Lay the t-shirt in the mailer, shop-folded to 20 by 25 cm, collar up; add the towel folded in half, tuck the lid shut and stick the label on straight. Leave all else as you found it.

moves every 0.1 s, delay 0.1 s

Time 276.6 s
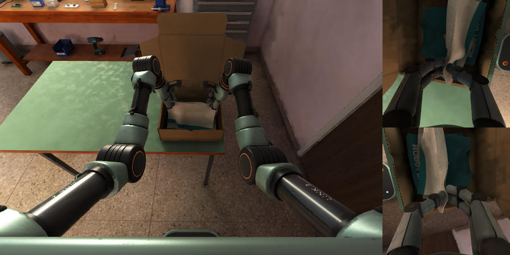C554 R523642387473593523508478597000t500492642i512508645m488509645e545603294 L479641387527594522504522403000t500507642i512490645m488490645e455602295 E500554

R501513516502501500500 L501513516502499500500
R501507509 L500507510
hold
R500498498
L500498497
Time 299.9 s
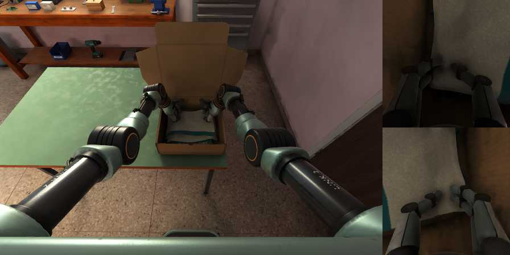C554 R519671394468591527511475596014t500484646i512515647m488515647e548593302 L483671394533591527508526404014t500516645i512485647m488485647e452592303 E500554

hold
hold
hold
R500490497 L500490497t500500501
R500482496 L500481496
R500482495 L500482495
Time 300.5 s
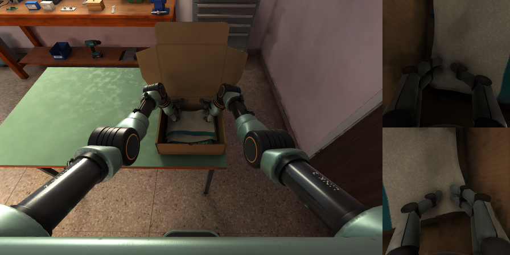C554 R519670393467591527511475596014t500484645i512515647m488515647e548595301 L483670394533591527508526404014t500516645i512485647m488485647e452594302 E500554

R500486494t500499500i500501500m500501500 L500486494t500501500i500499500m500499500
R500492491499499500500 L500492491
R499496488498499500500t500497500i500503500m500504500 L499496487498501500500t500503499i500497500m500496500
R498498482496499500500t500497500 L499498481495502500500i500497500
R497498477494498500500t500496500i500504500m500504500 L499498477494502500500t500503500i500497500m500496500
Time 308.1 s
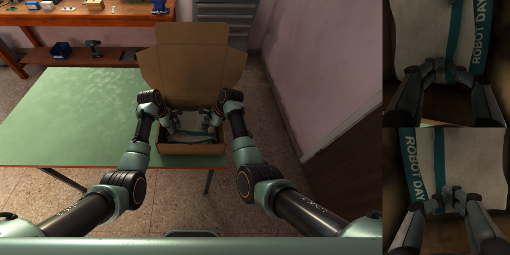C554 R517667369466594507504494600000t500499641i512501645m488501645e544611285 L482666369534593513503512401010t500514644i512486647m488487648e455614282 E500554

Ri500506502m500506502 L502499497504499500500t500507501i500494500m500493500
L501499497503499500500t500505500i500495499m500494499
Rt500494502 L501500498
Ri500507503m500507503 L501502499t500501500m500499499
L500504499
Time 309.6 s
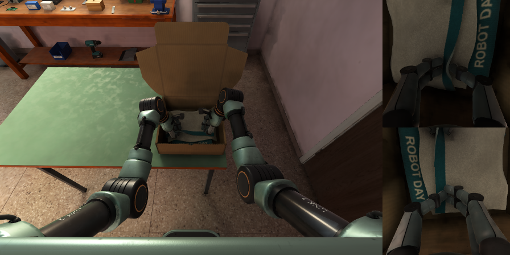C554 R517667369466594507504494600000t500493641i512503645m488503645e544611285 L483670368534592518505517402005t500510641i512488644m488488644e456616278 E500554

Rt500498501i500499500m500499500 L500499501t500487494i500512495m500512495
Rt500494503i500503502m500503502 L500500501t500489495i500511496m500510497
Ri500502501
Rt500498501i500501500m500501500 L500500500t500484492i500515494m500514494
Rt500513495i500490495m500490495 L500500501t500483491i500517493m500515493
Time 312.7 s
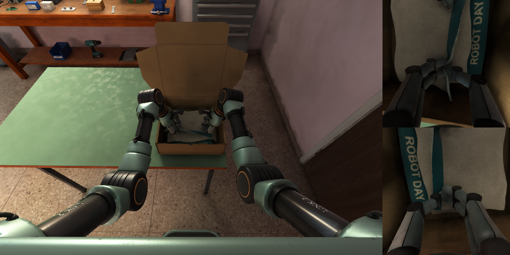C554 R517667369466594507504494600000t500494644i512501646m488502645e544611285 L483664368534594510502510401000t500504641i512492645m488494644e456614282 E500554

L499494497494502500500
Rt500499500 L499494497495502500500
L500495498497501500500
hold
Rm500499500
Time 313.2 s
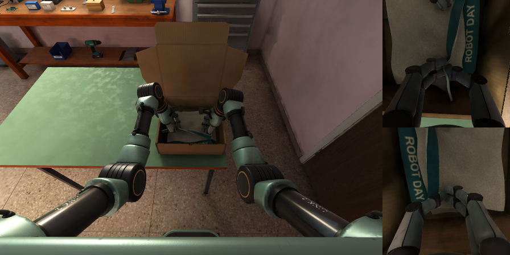C554 R517667369466594507504494600000t500493644i512503646m488503646e544611285 L483662367534594501499502400000t500504641i512493645m488494644e455611286 E500554

Ri500499500
hold
Rt500501500
R500498499 L500499498499501499500
R501495500501500500500 L501499495496502498500
R501492500 L501499494494502498500
R501491500501501500500t500501500i500499499 L500500494494502498500
R502491500 L500500494495502498500
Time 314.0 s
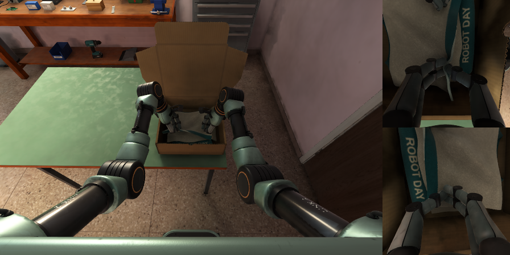C554 R517665369466594507504494600000t500493644i512503646m488503646e544611285 L483662365536593496497496400000t500504641i512493645m488494644e454609288 E500554

R502491500501500500500 L501499494495502498500
R502491500501500500500t500501500i500499500 L501500493495502498500
R502491501501500500500 L501500494495502498500
R502491501501501500500 L501500495496502499500
R502490501 L501501495496502499500
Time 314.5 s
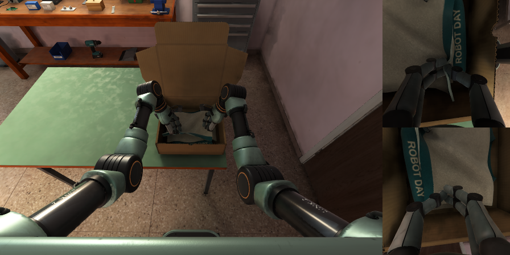C554 R518661369466594509505492600000t500493644i512503646m488503646e544612285 L484662362539591486493488401000t500504641i512493645m488494644e453607291 E500554

R502491500501500500500 L501501495497502499500
R501491500 L501501495497501499500
R501491500501500500500 L501501495
R502491500502501500500 L500502495498501500500
R502491500 L501503495498501500500
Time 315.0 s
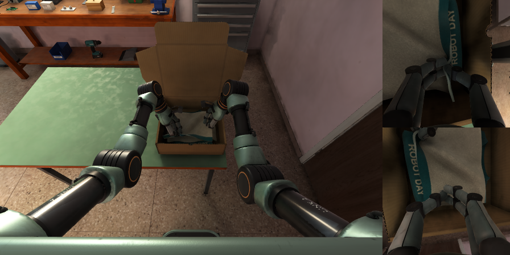C554 R519656371466594511505490599000t500493644i512503646m488503646e544611285 L484664360540589479490481402000t500504641i512493644m488494644e452605293 E500554

R502491500 L501504496498501500500
R502491501501500500500 L501504497
R502491501 L500505497m500518491
R501492500501500500500 L500505496
hold
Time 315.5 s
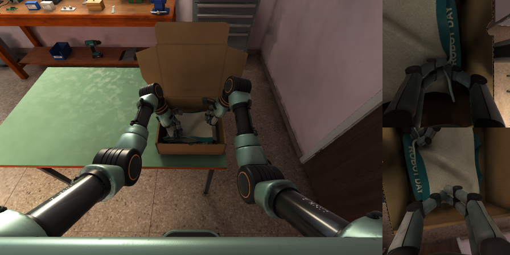C554 R520652371466593513506488599000t500493644i512503646m488503646e545611285 L485666359540589476489478403000t500504641i512493644m488494644e452604294 E500554

hold
hold
hold
L502499500499501499500
L503499500498501498500
L503499501498500498500
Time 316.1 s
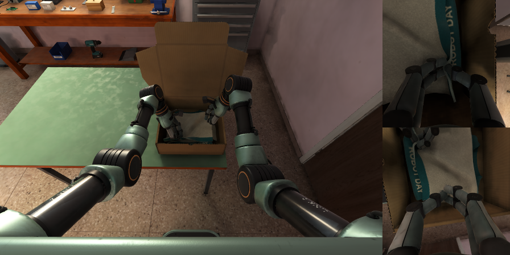C554 R520651372466593514506488599000t500493644i512503646m488503646e545611285 L485667358540588475488478403000t500504641i512493644m488494644e452604294 E500554

L503500500498500498500
L503500500499501498500
L503500500499501498500
L503499501499501497500
L503500500499501497500
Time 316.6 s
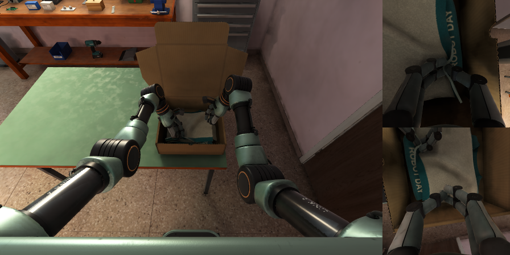C554 R520651372466593514506488599000t500493644i512503646m488503646e545611285 L487668359543586472486475404000t500504641i512493644m488494644e452599299 E500554

hold
L500498499
hold
hold
hold
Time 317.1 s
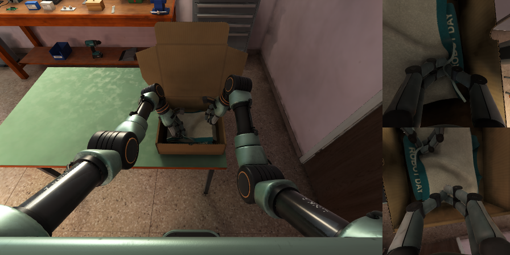C554 R520651371466593514506488599000t500493644i512503646m488503646e545611285 L488668360545584470485475405000t500504641i512493644m488494644e451595301 E500554

hold
L500498497
L500498496
hold
hold
hold
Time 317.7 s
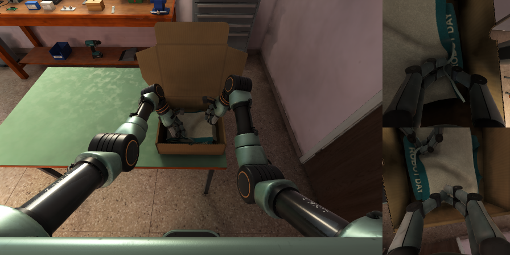C554 R520651371466593514506488599000t500493644i512503646m488503646e545611285 L488668360545584470485475404000t500504641i512493644m488494644e451596300 E500554

hold
Lt500486493i500514494m500512494
Lt500501500i500501499m500500499
Lt500511504i500492502m500491502
Lt500513504i500491502m500490502
Lt500513504i500491502m500490502
Lt500506502i500496501m500495501
Lt500501500
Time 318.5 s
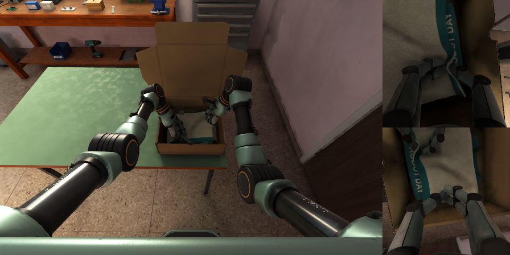C554 R520651371466593514506488599000t500493644i512503646m488503646e545611285 L488668360545584470485475404011t500514645i512486646m488487646e451596301 E500554

Lt500501500i500498500m500498500
L500498497
Lt500502500i500498500m500498500
L500499497
L500499497i500499500m500499500
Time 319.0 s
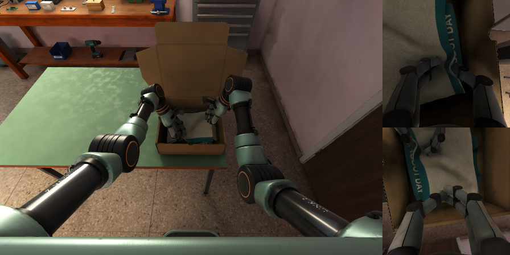C554 R520651371466593514506488599000t500493644i512503646m488503646e545611285 L488668359545584470485475404020t500519646i512482647m488482647e451597300 E500554

hold
hold
L499498498
L499497498
L499495499501499501500
L498493500502498501500
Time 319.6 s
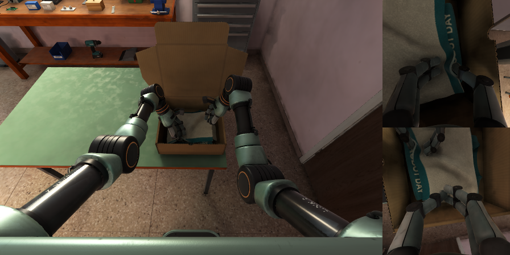C554 R520651371466593514506488599000t500493644i512503646m488503646e545611285 L488668359545584470485475405021t500520646i512481647m488481647e451597300 E500554

L497491500503498501500
L497489501504499501500
L497487501504498502500
L496486501504497502500
L496485502505498502500
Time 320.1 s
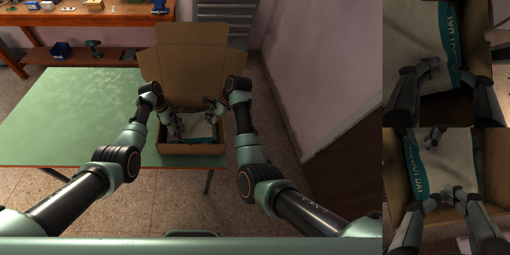C554 R520651371466593514506488599000t500493644i512503646m488503646e545611285 L486663360544587477489480403021t500520646i512481647m488481647e452603295 E500554

L495483503506498502500
L495482502507497502500
L495481503507497502500
L497488501504498502500
L499495500
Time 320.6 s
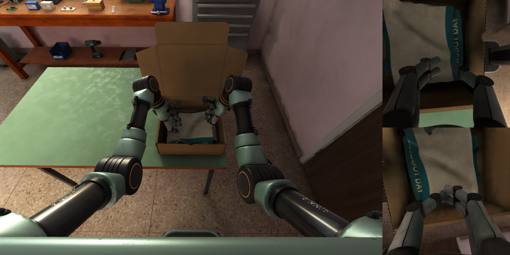C554 R520651372466593514506488599000t500493644i512503646m488503646e545611285 L483654363541591490494491401021t500520646i512481647m488481647e453608289 E500554

hold
hold
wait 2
L500499499
L500500500
hold
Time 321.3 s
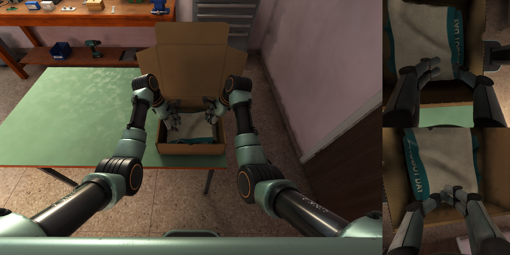C554 R520651372466593514506488599000t500493644i512503646m488503646e545611285 L483653363540591491495492400021t500520646i512481647m488481647e453608289 E500554

L500499499
hold
hold
R499507493497499500500i500500499 L499505497500500501500t500499500i500501500m500501500
R499516488495498500500t500498501i500503500m500503500 L497511496501500503500m500501500
R499519487494498500500t500494501i500509500m500509500 L497514495501500503500t500495498i500504499m500503499
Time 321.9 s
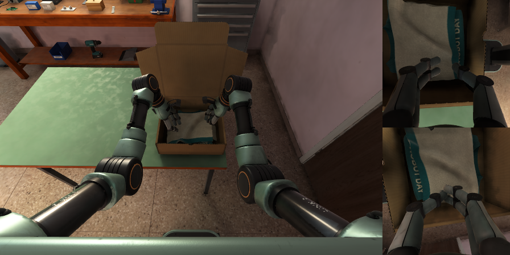C554 R520652371466593512505489599000t500493644i512503646m488503646e545611285 L483654363540591491495492400021t500520646i512481647m488481647e453608289 E500554

R499517488494498500500t500495501i500507500m500507500 L497512496501500503500t500497500i500503500m500503500
R498515490495498500500t500492501i500509501m500509501 L497512497501500503500t500494498i500505498m500504499
R499514492496499500500t500496501i500505501m500505501 L498511497t500500501i500501500m500502501
R499513494t500496500i500505500m500505500 L498510497500500501500t500497499i500503499m500502499
R500512496499499500500i500503500m500503500 L498510498t500502501i500498501m500499501
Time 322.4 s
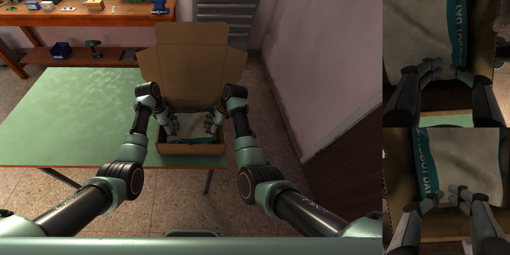C554 R519662365466594501502499600009t500486646i512512646m488512647e545612285 L481662362535593492495493400012t500514644i512486646m488485646e453610287 E500554

R500511498 L500509498501500501500i500500501m500499500
R500510499 L500509498m500499501
R500508499 L500507499
R500506499 L500506499
hold
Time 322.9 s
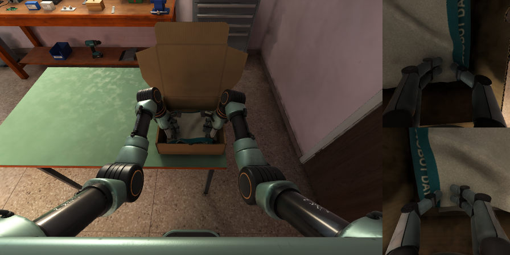C554 R519669364466594500501501600014t500484645i512515646m488515646e546612284 L481668361534594492495494400014t500516645i512485647m488485647e453611286 E500554

R500500500 L500500500
L500499501
R500499501 L500499502
R500499502 L500499503
R500499502 L500499503
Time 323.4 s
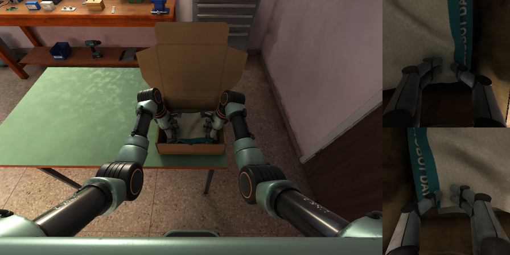C554 R519670365466594500501500600014t500484645i512515646m488515646e546612285 L481669362534594493496494400014t500516645i512485647m488485647e453610287 E500554

R500499502 L500499504
R500499503 L500499505
R500499504 L500498506
R500498505 L500499506
R500498505 L500499507
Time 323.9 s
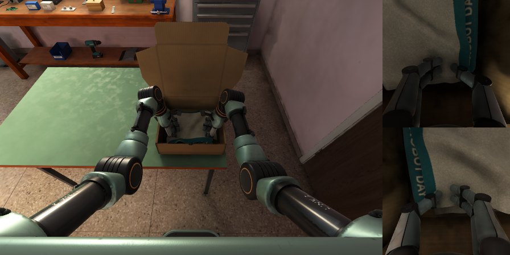C554 R519670367466594500501501600014t500484645i512515646m488515646e546610287 L481669365534594492496494400014t500516645i512485647m488485647e453608290 E500554

R500499504 L500499506
R500499502 L500498503500499500500
hold
L500499498500500500500
hold
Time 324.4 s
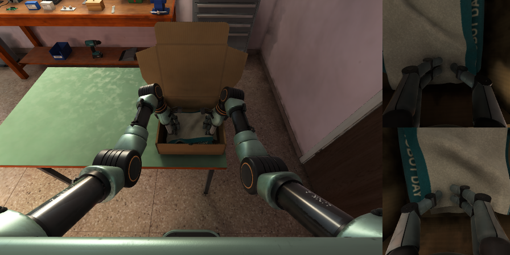C554 R519670369466594500501500600014t500484645i512515646m488515646e547608290 L481669368534594493496493400014t500516645i512485647m488485647e452605293 E500554

R500498498 L500498499
R500492499501501500500 L500493500502499500500
R500486499502501500500 L500487500505498500500
R500482498503501500500 L500484500506498500500
R500480499504501500500 L500482501506498500500
